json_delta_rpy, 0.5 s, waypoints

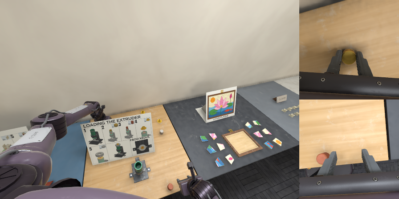R 290 -134 77, 32 17 -93, 47 -88 0, 52. L 530 483 26, 17 3 -99, 18 -98 0, 30. Base. Head 14 45. Camera 134 21 822, 68 17 -71, 24 -97 0

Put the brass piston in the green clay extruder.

{"right": {"position": {"x": -29.2, "y": 31.7, "z": -0.7}, "rotation": {"roll": -0.2, "pitch": 0.1, "yaw": 8.2}}, "left": {"position": {"x": 0.2, "y": -19.2, "z": 92.7}, "rotation": {"roll": 0.2, "pitch": -0.1, "yaw": -2.3}, "grip": 0.00}, "head": {"pan": 0.1, "tilt": 0.1}}
